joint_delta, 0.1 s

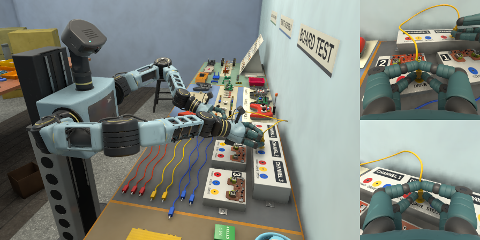R joints 104 18 -110 81 -152 39 -4, 713 11 98, 90 30 -30, 33 -94 4, 0, tips 19 -4 109, 19 8 109, -19 12 129, -19 -11 130. L joints 111 59 -117 127 -158 52 1, 579 164 68, 91 -18 -38, -18 -98 3, 0, tips 19 4 109, 19 -8 109, -19 -14 130, -19 9 129. Torso joints 483. Base. Camera 612 -814 539, -21 88 -43, 97 22 -1

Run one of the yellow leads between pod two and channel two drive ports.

R495498499494496497501500t500501498i500497498m500485493r500515493 L495498499495495497503501t500499499i500503498m500513495r500486493 B500500500
